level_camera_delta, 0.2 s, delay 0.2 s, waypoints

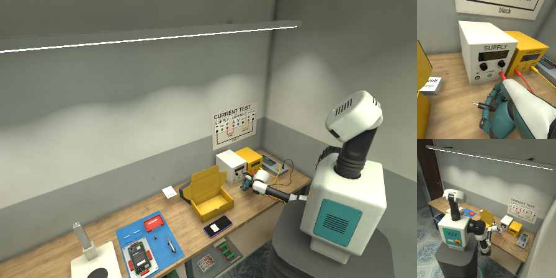R 183 967 1028, -46 89 -2, 11 7 99, 0, tips 17 35 106, 19 55 107, 7 45 63, -10 42 56, -22 42 51. Base. Camera 999, -2 50 87, 100 4 0

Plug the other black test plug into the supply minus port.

R489498509493536504501t502508496i501493496m500500500r500500500l501499500 B500499500
